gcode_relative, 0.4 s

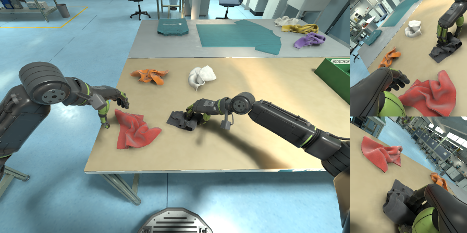R 505 -87 823, 11 22 -97, 45 86 25, 29, tips 15 26 124, 21 70 125, 4 70 125, -13 65 122, -28 67 109. L 421 198 959, -1 0 -100, -91 41 1, 80, tips 15 1 124, 20 -94 125, 4 -94 125, -13 -95 122, -27 -95 107. Base. Head 0 50. Camera 98 1 1335, 64 0 -77, 0 -100 0

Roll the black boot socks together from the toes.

T1 G91 G1 X2.6 Y2.6 Z0.2 A0.0 B0.0 C0.0 S14.2
T1 M100 (thumb) 0.8 13.9 -3.9
T1 M100 (index) 0.0 -7.2 -2.0
T1 M100 (middle) 0.0 -1.1 -0.8
T1 M100 (ring) 0.0 -0.7 0.0
T1 M100 (little) 0.6 -0.5 0.0
T2 G91 G1 X0.0 Y0.0 Z0.0 A0.0 B0.0 C0.0 S79.8
